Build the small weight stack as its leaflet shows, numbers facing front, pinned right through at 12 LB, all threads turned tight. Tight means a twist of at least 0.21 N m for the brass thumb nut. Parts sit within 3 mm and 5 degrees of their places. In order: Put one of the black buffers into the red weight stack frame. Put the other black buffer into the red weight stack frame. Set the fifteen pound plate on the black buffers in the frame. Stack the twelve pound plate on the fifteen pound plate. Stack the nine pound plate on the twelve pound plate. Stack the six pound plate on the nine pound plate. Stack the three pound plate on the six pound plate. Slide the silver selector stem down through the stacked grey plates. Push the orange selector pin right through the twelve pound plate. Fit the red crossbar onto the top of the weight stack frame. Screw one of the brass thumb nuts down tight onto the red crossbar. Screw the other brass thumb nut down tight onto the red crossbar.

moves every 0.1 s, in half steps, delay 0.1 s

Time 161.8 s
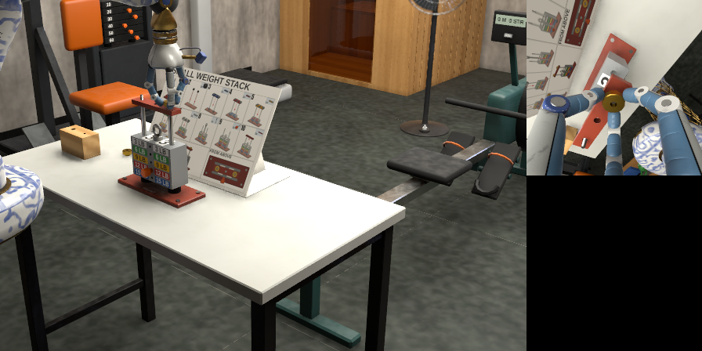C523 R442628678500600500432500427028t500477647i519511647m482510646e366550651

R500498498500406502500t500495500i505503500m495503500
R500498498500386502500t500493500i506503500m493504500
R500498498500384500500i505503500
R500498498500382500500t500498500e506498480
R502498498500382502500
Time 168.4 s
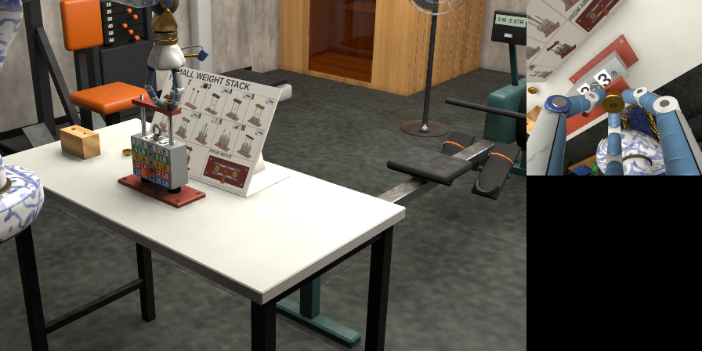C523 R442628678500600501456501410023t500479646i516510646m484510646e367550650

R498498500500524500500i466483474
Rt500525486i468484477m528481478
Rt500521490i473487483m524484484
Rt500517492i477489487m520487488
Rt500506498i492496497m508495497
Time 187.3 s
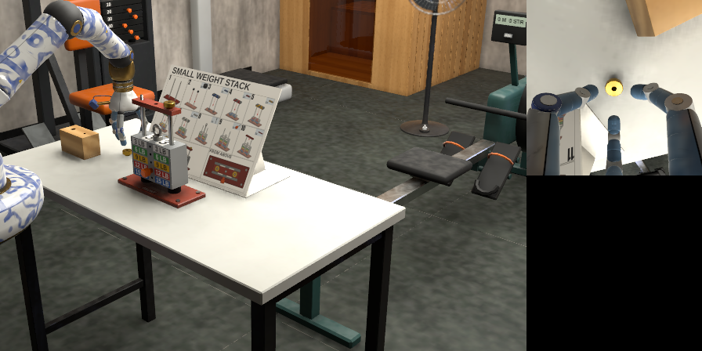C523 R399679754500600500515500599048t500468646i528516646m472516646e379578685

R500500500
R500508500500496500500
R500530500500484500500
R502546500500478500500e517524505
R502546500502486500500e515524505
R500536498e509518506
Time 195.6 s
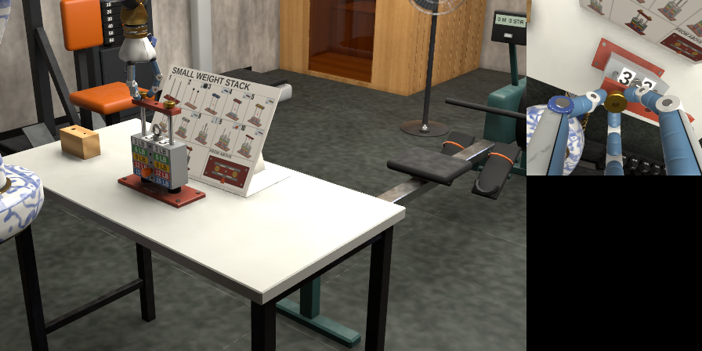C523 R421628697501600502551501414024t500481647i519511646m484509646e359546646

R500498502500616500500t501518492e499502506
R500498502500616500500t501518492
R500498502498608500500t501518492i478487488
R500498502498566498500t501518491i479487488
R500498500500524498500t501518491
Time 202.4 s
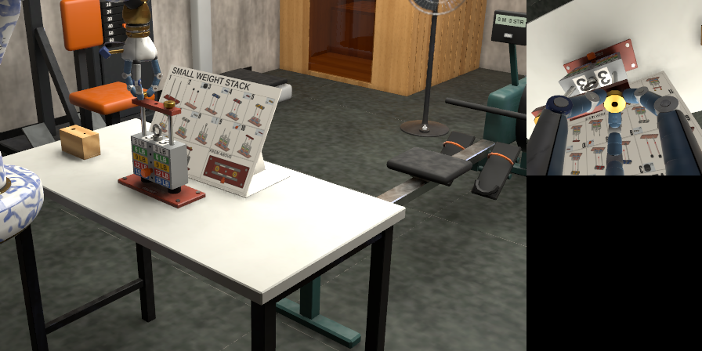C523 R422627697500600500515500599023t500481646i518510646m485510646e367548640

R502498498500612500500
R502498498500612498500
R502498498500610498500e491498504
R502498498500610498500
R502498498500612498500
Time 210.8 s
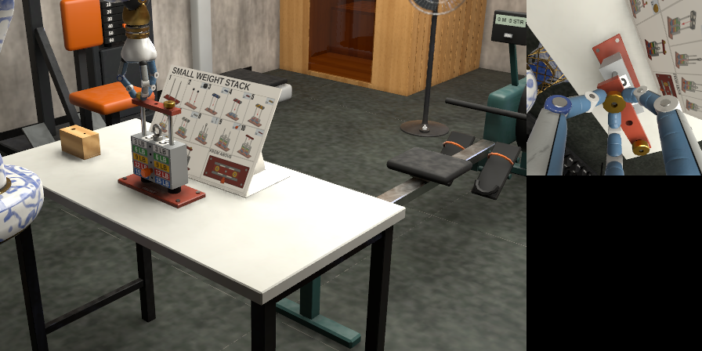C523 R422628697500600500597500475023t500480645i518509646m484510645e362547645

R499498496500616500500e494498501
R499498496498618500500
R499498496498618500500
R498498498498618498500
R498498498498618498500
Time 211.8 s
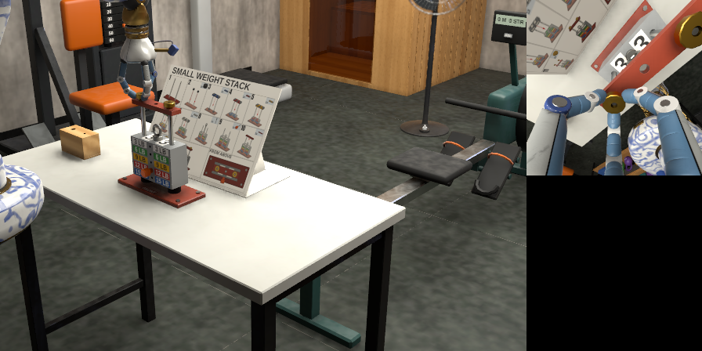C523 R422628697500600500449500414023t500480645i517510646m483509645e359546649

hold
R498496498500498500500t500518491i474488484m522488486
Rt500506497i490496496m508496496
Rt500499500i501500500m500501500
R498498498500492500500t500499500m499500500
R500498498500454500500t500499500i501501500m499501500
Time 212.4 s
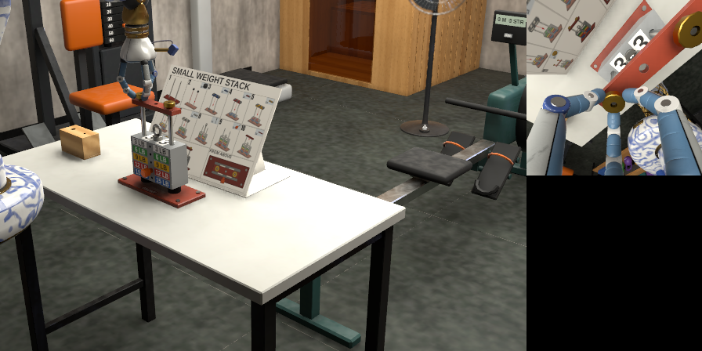C523 R422628697500600500450500413027t500478646i519510646m482510646e359546649

R499496496500412502500t500499500i501501500m499501500
R500496498500394502500t500495500i505503500m495503500
R502498498500390502500t500494500i505503500m495503501e510502486
R502500498500388500500t500494500i505503500m495503501
R502500498500388500500t500498500
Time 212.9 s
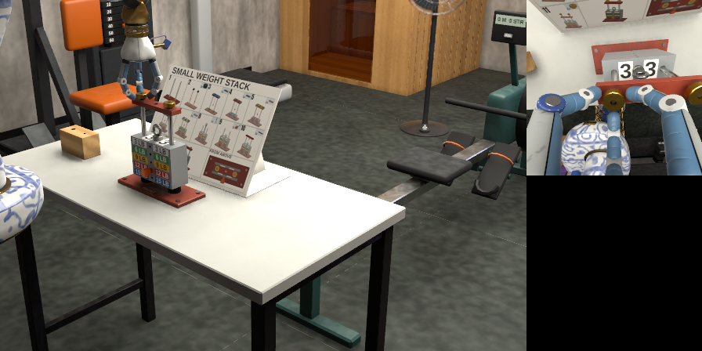C523 R422627696500600500532500405038t500472646i523513646m477513646e360546647

R502498500500390502500
R502500500500390502500m499501500
R502500500500390502500
R502500502500390500500
R502500502500388500500
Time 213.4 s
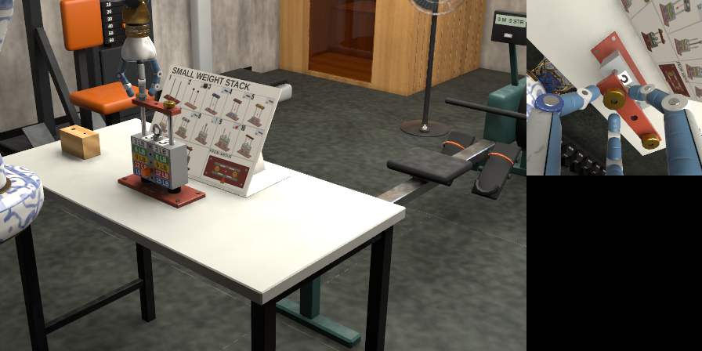C523 R422627696500600500600500490042t500471646i525515647m475514647e362547644

R502500502500388502500e514504487
R502500502500390502500
R502500502500390502500
R498498502500390500500
R500500502500390500500
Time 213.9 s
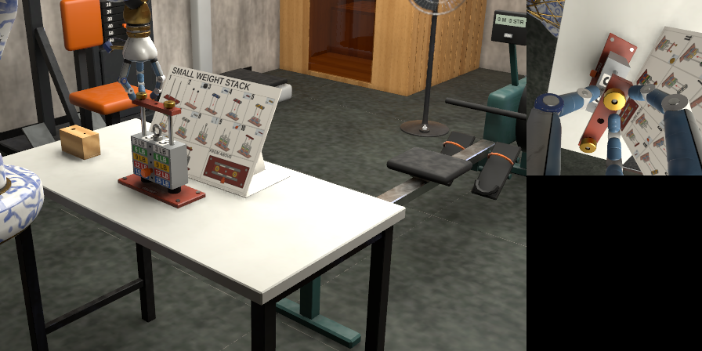C523 R423627697500600500559500581043t500471646i525515647m475514647e365548642

R500500502500388500500e515504485
R500500502500388502500
R498498500500390502500
R498500500500390500500
R498500502500390500500
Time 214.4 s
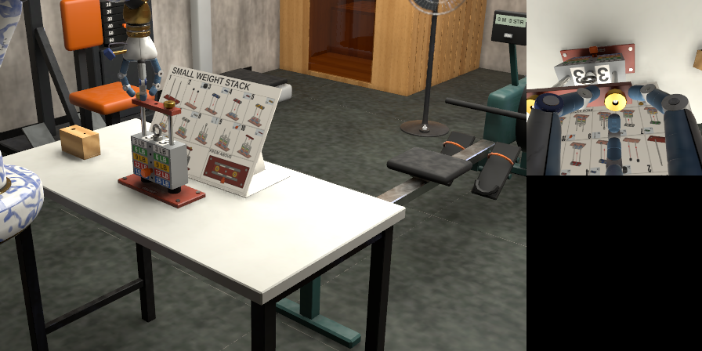C523 R422627697500600500469500595043t500471646i525515647m475514647e368549639

R498500500500390500500e519508482
R498500500500390500500
R498500498500388500500
R496500501500388500500
R498502500500390500500
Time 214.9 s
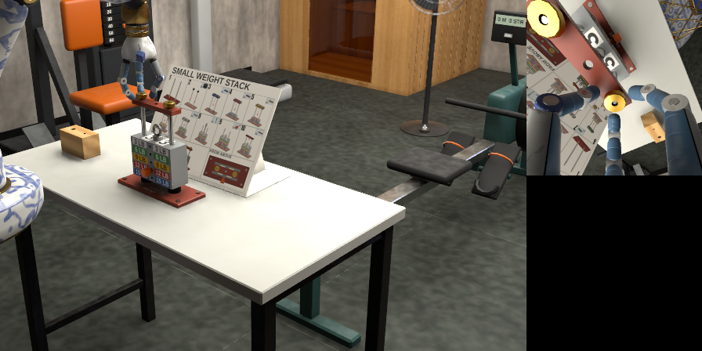C523 R422627697500600500401500510043t500471646i525515647m475514647e373551633

R500502498498390502500e530518476
R500502498498398502500
R500502498500436500500
hold
R498500500500496500500
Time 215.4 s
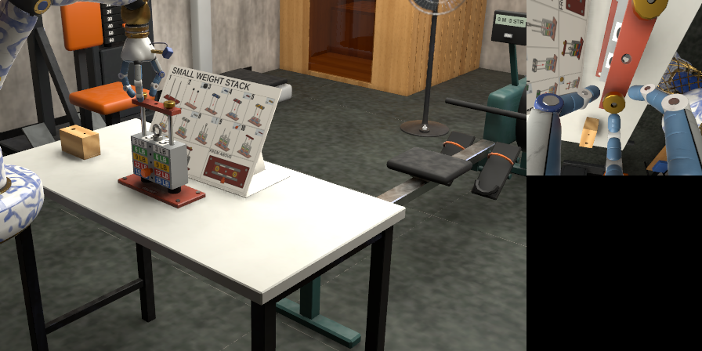C523 R422628697500600500417500444043t500471646i525515647m475514647e378554629

hold
hold
R500498500500502500500t500502500i498499500m502499500
Rt500504500i496498500m504498500
R500500500500502500500t500504500
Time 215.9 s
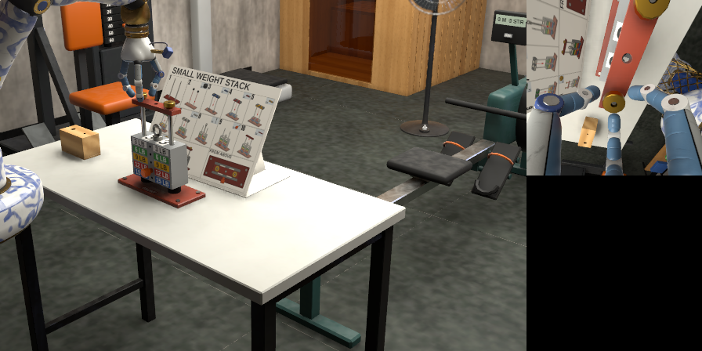C523 R422628697500600500417500444041t500472646i524514647m476514647e378554629

Rt500504500i496497500m504498500
R498500500500502500500t500504500i496497500m504497500
Rt500504500i496497500m504497500
R500500500500502500500t500504500i496498500m504497500
Rt500499500i499500500m505498500
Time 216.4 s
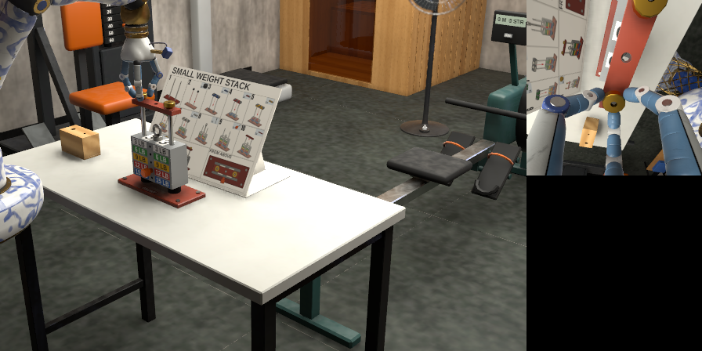C523 R422628697500600500416500445028t500478647i519511647m482510647e378554629

R500500500500502500500t500504498i493496497m506497497
R500500500500510500500t500515493i480488489m519489489
R500500500500544500500t500521490i474485483m525486483
R502500502500582500500i475486484
R502498502500602500500t500521490i474485483m524485483
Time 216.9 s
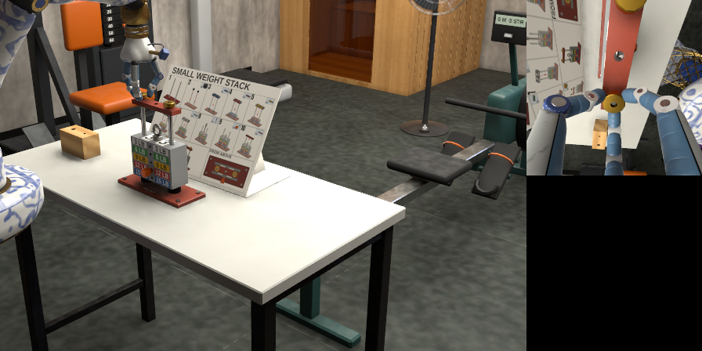C523 R422628697500600500403500475024t500479646i518510646m484510646e376553631

R502498500500608498500t500523488i471483480m527483481
R502498500500610498500t500525486i468482476m530481477
R502498500500612498500t500526485i467481474m531481475
R504498499500610498500i467481475m531481476e486494513
R504498499500610500500i467480475
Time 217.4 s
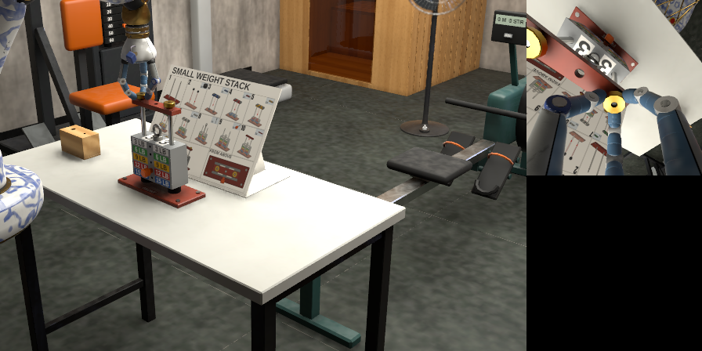C523 R422628697500600500422500563023t500480645i517510646m485510646e371550636

R504498499502612500500
R504498497500612498500
R504498497500610498500
R504498497500610498500
R501498496500610500500
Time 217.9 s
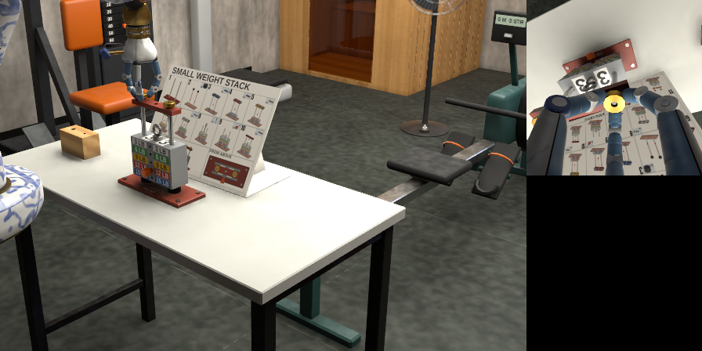C523 R422628697500600500525500597023t500480645i518510646m485510646e366548641

R501498496500610500500
R501498496500612498500
R501498496498612498500m529480476
R501498496500610500500e495500505
R501498496500610498500
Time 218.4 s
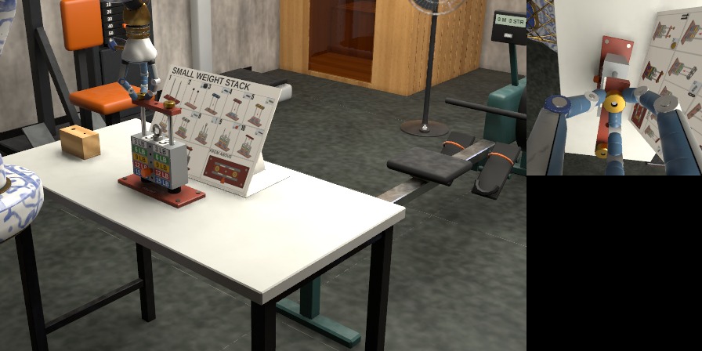C523 R422628697500600500593500537023t500480646i518509646m485509646e364547643

R499498496500612498500
R499498496500612500500
R499498496500610500500
R500498498498610500500
R500498498498610500500
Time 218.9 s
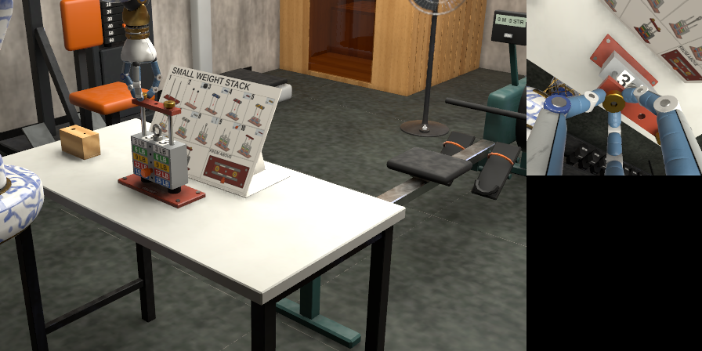C523 R422628696500600501579501438023t500479646i518509646m485509646e361547645

R500498498498610498500
R498498498498612498500
R498498500500612500500
R500498500500610500500e498498502
R500498500500602498500
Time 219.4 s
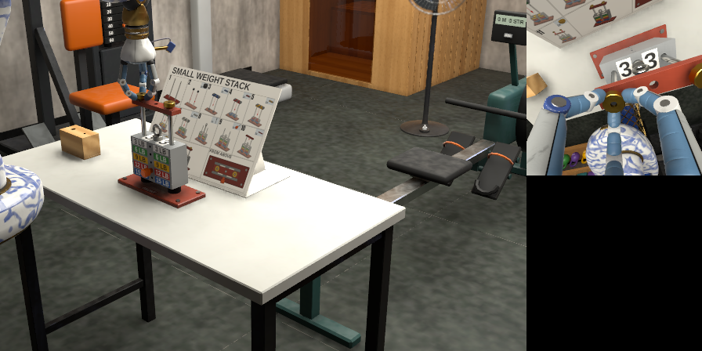C523 R422628697500600500476500403023t500479646i517509646m485509646e359546648

R500498500500564500500
R500498500500524500500
Rt501524487i470483478m527482480
Rt501520490i474485483m522484484
Rt501519491i476486484m521485486
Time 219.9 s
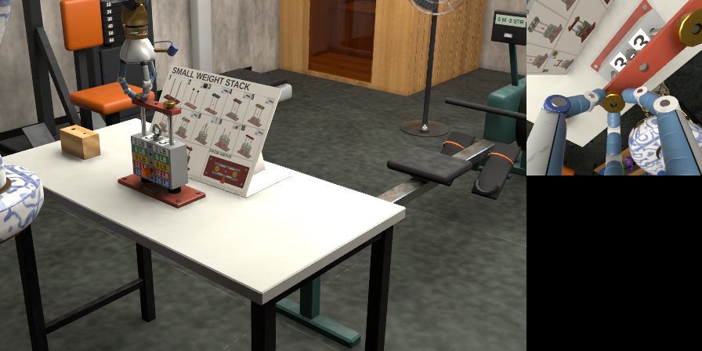C523 R422628697500600500449500414023t500479646i517510646m484508646e359546648

hold
Rt500510496i487492494m512492494
Rt500501500i500499500m501500500
R500498500t500499500i501500500m500501500
Rt500499499i501501499m499501499
R500498498500476500500t500499499i501501499m499500499
R500498498500432500500t500498499i502501499m498501499
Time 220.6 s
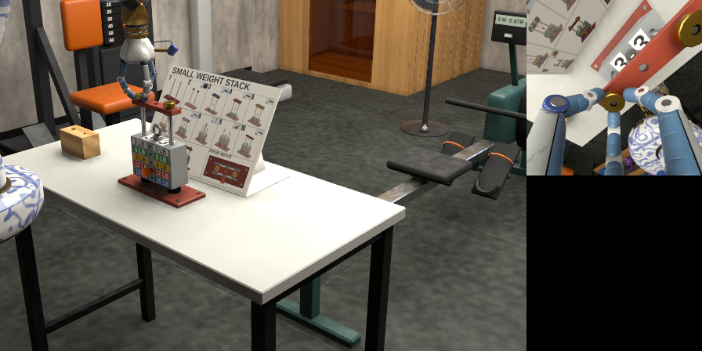C523 R422628697500600500449500414028t500477646i519511647m482510647e359546648

R500496498500400500500t500493500i506503500m493504500
R502498498498390502500t500492501
R502498498500390502500t500496501
R502500500500390500500t500500501
R502500498500390500500t500502500m499501500
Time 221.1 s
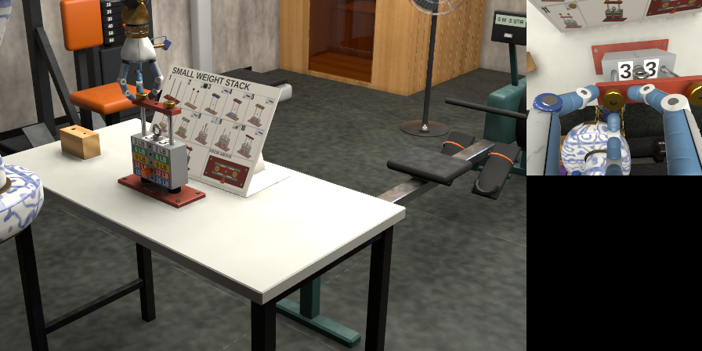C523 R422628696500600500531500405042t500469646i525514646m476513646e360546647

R502500500500390502500e512504488
R502500500500390502500
R504500499500390500500
R502500502500390500500
R502500502500390502500
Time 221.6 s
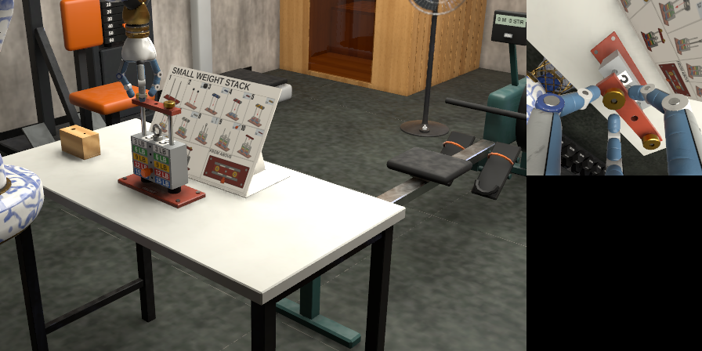C523 R422628696500600500598500479042t500471647i525514646m475514646e362547644

R500500502500390502500
R500500502500390500500
R500498502500392500500e514504487
R500500502500392502500
R500502500500390502500
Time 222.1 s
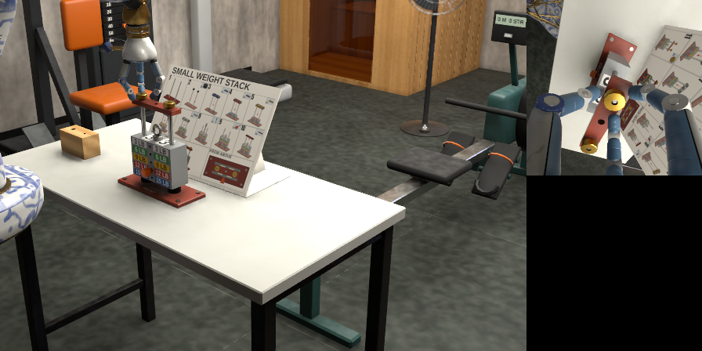C523 R422628697500600500568500573042t500471647i525514646m475514646e364548642

R500502502500390500500
R500502502500414500500
R500500500500458500500
hold
R498500500
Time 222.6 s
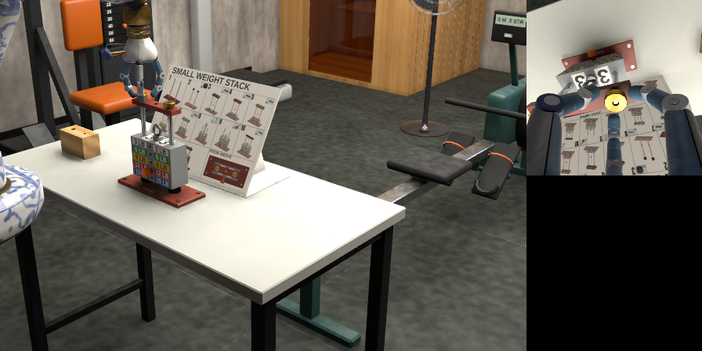C523 R423628697500600500494500600042t500471647i525514646m475514646e367548640

hold
hold
Rt500503500i498499500m502499500
R500500500500502500500t500505500i496498500m504498500
hold
R500500500500502500500t500505500i496498500m504498500
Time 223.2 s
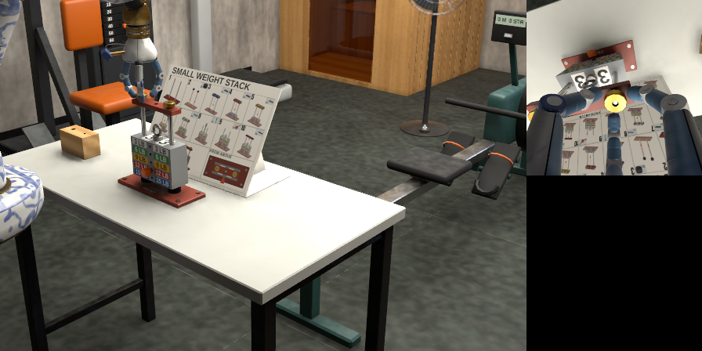C523 R423628697500600500495500600037t500475647i523513646m477513646e367548640

Rt500505500i496498500m504498500
R500500500500502500500t500505500i496498500m504498500
Rt500501500i501500500m504498500
R500500500500502500500t500499500m504498500
hold
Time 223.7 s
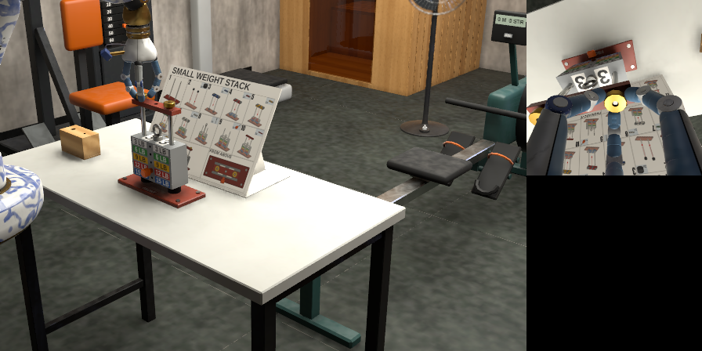C523 R423628697500600500497500600029t500478647i521512647m483510646e367548640

R500500500500510500500m504498500
R500500500500546500500t500509497i489494496m509495496
R500500498500582500500t500515494i482490492m516491491
R500498498500602500500t500516493i481490491m517489490
R500498498500610500500t500518491i479489488m519487487
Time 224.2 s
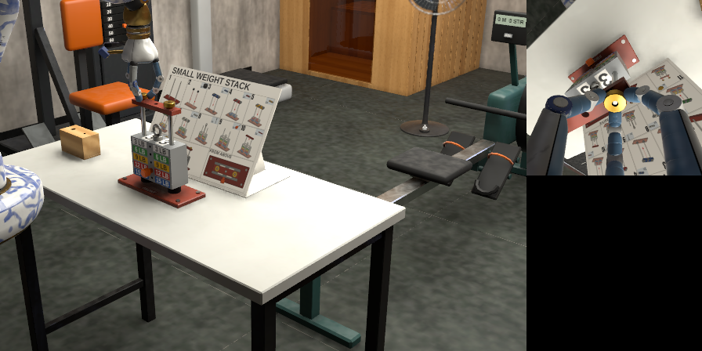C523 R423628697500600500548500588024t500480647i520511646m486510646e365548642

R500498498500612498500t500520490i476487486m522485485e493498505
R500498498500612498500t500523488i473485483m524484482
R500498498500612500500t500525486i470484480m527482479
R500498500500614500500t500527484i467482477m529481476
R500498500500614498500
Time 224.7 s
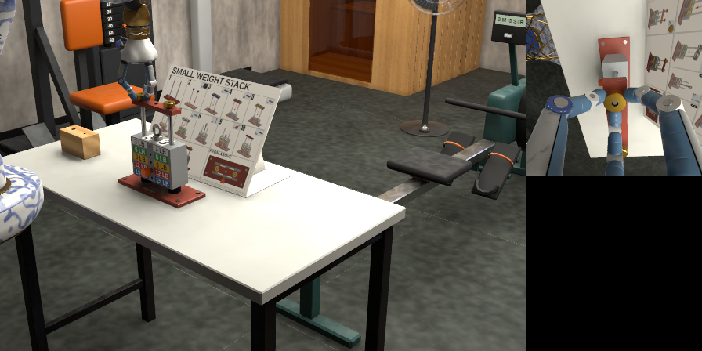C523 R422629696499600500600501501023t500480646i519510646m486509646e363547644

R500498500500612498500i468483477
R500498500500612498500
R500498500500608498500
R502498500500590498500
R502498500500568498500
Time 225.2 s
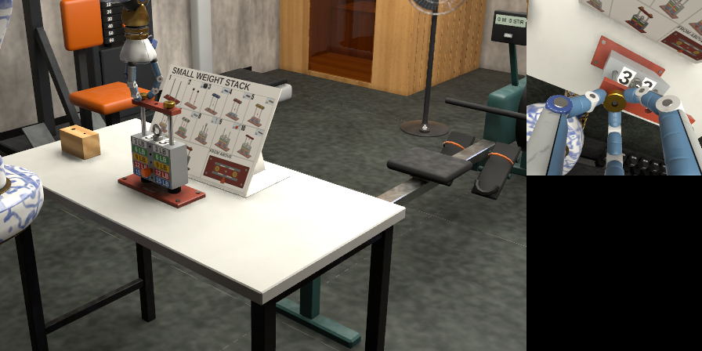C523 R421629696500600500562500422023t500480646i519511646m486509646e361547646

R502496500500554500500
R502496500500546500500
R504498499500540498500
R504498497500536498500
R504496497500532500500t500527484m528479476
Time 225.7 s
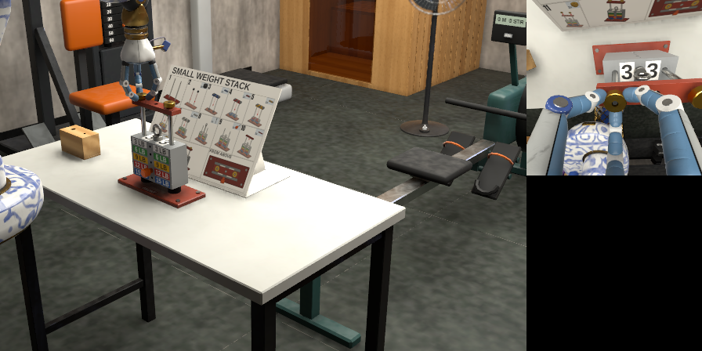C523 R421629697500600500518500402023t500480646i520509646m487510645e359546647

R504496499500528500500
hold
R504498497500506498500i466485477m526478477
hold
hold
